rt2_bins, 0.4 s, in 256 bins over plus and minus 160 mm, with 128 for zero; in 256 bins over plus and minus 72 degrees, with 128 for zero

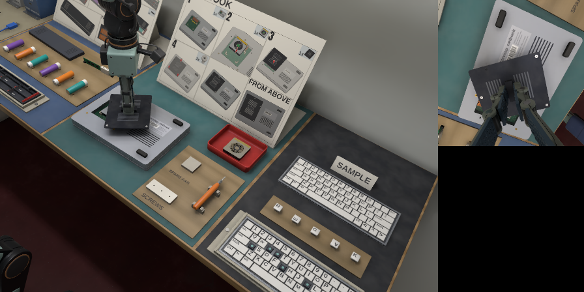R 518 -15 75, -1 0 -100, -76 -65 1, 13. Base. Camera 21 -596 739, 59 35 -73, 59 -80 9

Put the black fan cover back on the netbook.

0 129 162 126 127 128 75 241 128 128 128
